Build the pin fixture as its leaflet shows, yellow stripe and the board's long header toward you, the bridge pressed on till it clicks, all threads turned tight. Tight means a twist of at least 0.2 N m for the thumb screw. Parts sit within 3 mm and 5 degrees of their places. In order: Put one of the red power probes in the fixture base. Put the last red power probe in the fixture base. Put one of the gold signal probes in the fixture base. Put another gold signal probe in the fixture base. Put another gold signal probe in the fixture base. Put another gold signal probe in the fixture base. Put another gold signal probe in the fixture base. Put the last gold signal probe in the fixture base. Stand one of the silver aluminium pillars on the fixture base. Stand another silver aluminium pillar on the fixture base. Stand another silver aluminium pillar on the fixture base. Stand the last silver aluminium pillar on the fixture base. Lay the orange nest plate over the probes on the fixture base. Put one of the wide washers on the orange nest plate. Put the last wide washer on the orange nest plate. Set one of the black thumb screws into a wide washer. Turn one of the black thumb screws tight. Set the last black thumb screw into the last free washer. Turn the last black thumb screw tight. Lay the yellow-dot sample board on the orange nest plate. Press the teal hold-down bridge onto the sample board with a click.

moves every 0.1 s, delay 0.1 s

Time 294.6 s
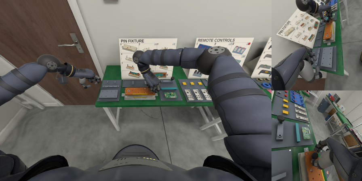C552 R525618345500600500577500437031t515524625i524569626m506570626r490540566l479539560e564547317 L432606341501600500419501442012t518472606i517434608m507457574r490460566l479461559e365564265 E500552

Rt500506500i500494500m500494500
Rt500500499i500494499m500494499
Ri500494499m500494499
Ri500494500m500494500
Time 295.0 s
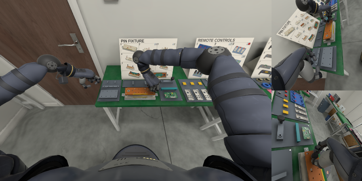C552 R525618345500600500577500436022t515525624i524561625m506562625r490540566l479539560e564547317 L432606341501600500419501442012t518472606i517434608m507457574r490460566l479461559e365564265 E500552

Ri500501500m500495500
Rt500506499i499500499m500499499r500500499
Rt501512498i499497499m500498498r500500497l500501498
Rt501513498i499496499m500497498l501500497
R500499500500502500500t501510498r500500497l501501497
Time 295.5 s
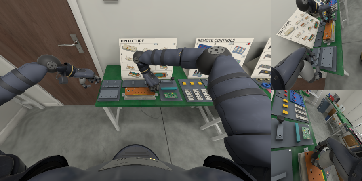C552 R525618345500600500577500436019t515526624i523561625m506561625r490540564l478539558e564547317 L432606341501600500419501442012t518472606i517434608m507457574r490460566l479461559e365564265 E500552

R501500500500518500500t501510498i499495498m499495498r500500497l501501497
R501500500500539500500r500500497
R501500500500551500500r500500497l500500498e514510498 Le500500500
R501500500500553500500t502512497i499494498m500494497r500500497l500500498
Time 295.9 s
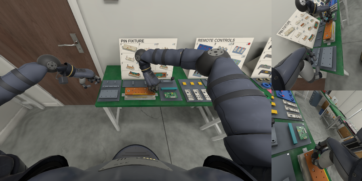C552 R525618345500600500539500408019t514527624i523560625m506561625r490540560l479540555e567551317 L432606341501600500419501442012t518472606i517434608m507457574r490460566l479461559e365564265 E500552

R501500500500553500500t502513497m500493497l500500498e529505494
R502500500500554500500t503514496i499493498r500501497l500501498
R502500500501554500500l500501498e542501488
R502500500501554501500m500492497
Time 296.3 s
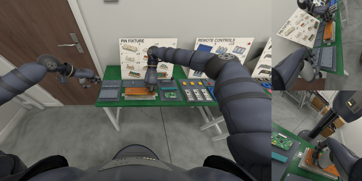C552 R525618345501600500471500404018t514528624i523560625m506561625r490541557l479541552e581552314 L432606341501600500419501442012t518472606i517434608m507457574r490460566l479461559e365564265 E500552

R502500500500554501500t504513497r499501499l500501499e548497480
R503500500500554501500
R503500500500554500500e544490474 Le500501500
R503500500501554500500r500502499
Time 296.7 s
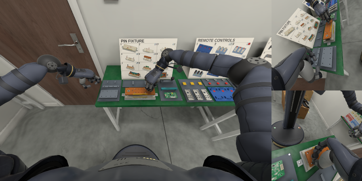C552 R525618345501600500411500454018t514528624i524561625m506562626r490542556l478542551e599550304 L432606341501600500419501442012t518472606i517434608m507457574r490460566l479461559e365565265 E500552

R503500499501549500500e528480478
R503500499501543501500
R503501499500538500500t503511497i499491497m499489495e508469489
R503500499500531500500
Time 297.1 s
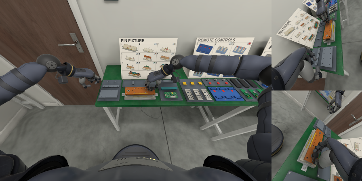C552 R525618346500600500404501527018t515529624i524562626m506562626r490543556l478542551e607540297 L432606341501600500419501442012t518472606i517434608m507457574r490460566l479461559e365564265 E500552

R503501498501524500500
R503500498501521500500
R503500498500521500500e489475500
R502501497499521500500e499495499
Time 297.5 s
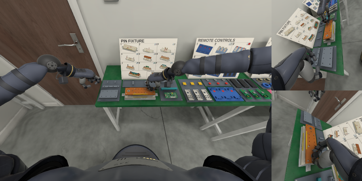C552 R525618346500600500416500555018t516529624i524562626m506562626r490543556l478542551e603528297 L432606341501600500419501442012t518472606i517434608m507457574r490460566l479461559e365565265 E500552

R502501496499525499500e511519498
R502501497500531499500e515536499
R503501498501536500500e509538502
R502500498501542500500
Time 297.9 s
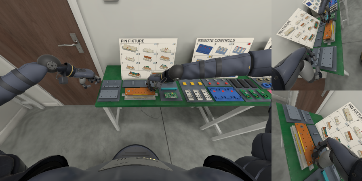C552 R525619345500600499445500583018t516530624i525562626m505562626r490543556l478542551e607540297 L432607341501600500419501442012t518472606i517434608m507457574r490460566l479461559e365565265 E500552

R502500498500549499500t501510498i497489497
R501501498500553499500e467509525
R501500498500554499500i497489496m501491496
R501500497500554499500e456504525
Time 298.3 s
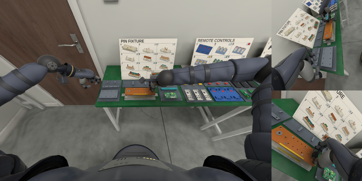C552 R525619346499600500514500599018t517529624i524562626m505560625r490543556l478542551e595545306 L432607341500600500419501442012t518472606i517434608m507457574r490460566l479461559e365565265 E500552

R501501498500554499500e455501522
R501500498500553499500t499512497i498490497m499493497
R500500498499553499500e461504514
R500501498499553499500e458487511
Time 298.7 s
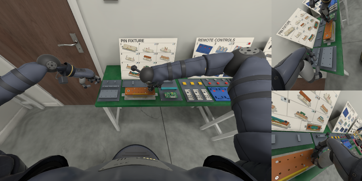C552 R525618346499600500581501559018t517528625i524561625m506560625r490543556l478542551e578546314 L432606341501600500419501442012t518472606i517434608m507457574r490460566l479461559e365564265 E500552

R501500498500552499500e463482507
R500500498500535499500
R500500499499514500500
hold
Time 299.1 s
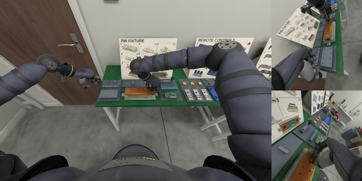C552 R525618346500600500600500500018t516528625i524560625m505560625r490543556l478542551e568543316 L432606341501600500419501442012t518472606i517434608m507457574r490460566l479461559e365565265 E500552

hold
Rt500512497i499493498m500495498
Rt500505499i499497499m500498499
Rt500499500i500501500m500501500
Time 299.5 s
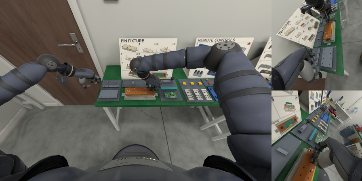C552 R525618346500600500600500500018t516527625i524560626m505560625r490543556l478542551e568543316 L432606341501600500419501442012t518472606i517434608m507457574r490460566l479461559e365565265 E500552

Rt500498500i500502500m500502500
Rt500497500i500503500m500503500
R500500499t500496500i500504500m500504500
Rt500496500i500508500m500507500r500498504l501498502
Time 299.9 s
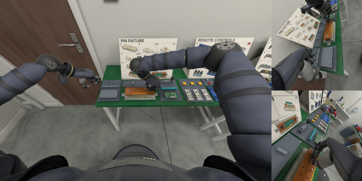C552 R525618345500600500600500501027t516523625i524565626m505564625r490543556l478542551e568543316 L432606341501600500419501442012t518472606i517434608m507457574r490460566l479461559e365565265 E500552

Rt500499500i500506500l500499503
Rt499501500m501504500r500498507l501498506
Rr500500504l500499504
R500500500500499500500r500500504
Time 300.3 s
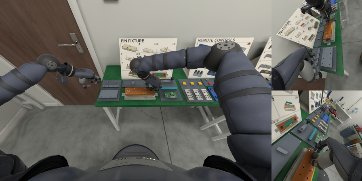C552 R525618345500600500600500501032t515523625i524570626m506569625r490541562l478540557e568543316 L432606341501600500419501442012t518472606i517434608m507457574r490460566l479461559e365565265 E500552

R500500500500482500500r500500502l500500502
R500500500501461500500r500500502e515484495
R501499500501450500500r500500502
R501499499500447500500l500500501
